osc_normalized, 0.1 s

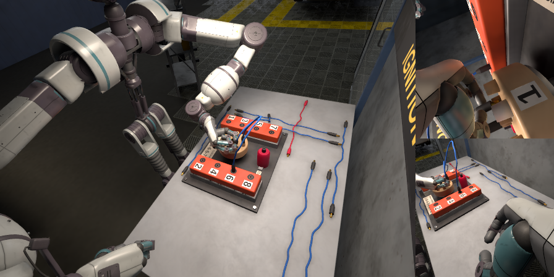R 462 -570 247, -49 34 -80, 74 64 -18, 6, tips 24 39 133, 26 77 135, 8 54 93. L 531 -29 139, 94 27 -23, -27 96 1, 0, tips 20 -45 133, 27 -73 135, 9 -56 78. Base. Camera 800 -596 807, -43 57 -70, 87 48 -14

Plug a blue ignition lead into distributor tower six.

[0.000, 0.000, 0.000, 0.000, 0.000, 0.000, 0.90, 0.000, 0.000, 0.000, 0.000, 0.000, 0.000, 0.000, 0.000, 0.000, 0.002, 0.001, -0.013, 0.000, 0.000, 0.000, 1.00, -0.005, 0.000, -0.006, 0.000, 0.000, 0.000, 0.000, 0.000, 0.000, 0.000, 0.000, 0.000]
